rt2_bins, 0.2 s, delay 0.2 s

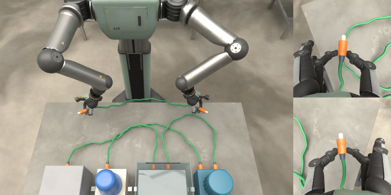R 395 -267 122, 14 -49 -86, -92 -39 8, 18, tips 0 -19 144, 23 88 141, 0 17 146, -23 80 144. L 381 405 119, 19 47 -86, 90 -44 -4, 16, tips 0 18 143, 23 -78 145, 0 -16 146, -23 -78 145. Base. Camera 988 114 1286, -50 -2 -86, -1 100 -1

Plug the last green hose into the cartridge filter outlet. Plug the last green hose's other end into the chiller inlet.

0 147 128 131 127 130 153 250 128 130 126 128 128 128 128 124 124 128 128 128 145 94 131 127 128 106 252 128 128 128 128 128 128 128 128 128 128 128 128 128 128 128
